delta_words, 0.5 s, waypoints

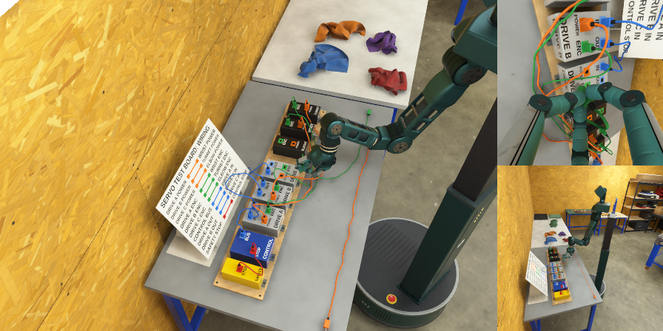R 140 1363 1064, -50 84 22, -45 -46 77, 6, tips 0 -1 149, 14 8 151, -14 8 151. Base. Camera 1556, -4 78 62, 100 5 0

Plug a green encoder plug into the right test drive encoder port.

R left 47 down 41 away 69 tipaway 20 ccw 30 tipright 1 close 6t500500500i476493485m525493485 B500500500
